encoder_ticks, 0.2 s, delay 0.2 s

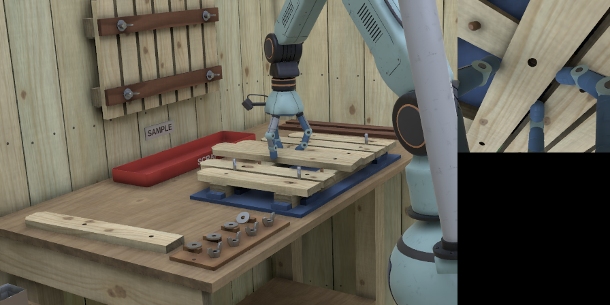R joints 36 21 102 11 48 56, 382 -277 62, 2 2 -100, -14 -99 -2, 61, tips 0 -49 147, 26 21 145, -26 21 144. Torso joints 167. Base. Camera -271 1234 467, 46 -86 -24, -89 -46 -6
2457,2288,3210,2171,2596,2681,61,0,-49,147,26,21,145,-26,21,144,167,0,0,2048

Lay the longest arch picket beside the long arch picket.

2457,2271,3202,2168,2621,2687,69,0,-50,146,37,26,146,-37,26,145,167,0,0,2048
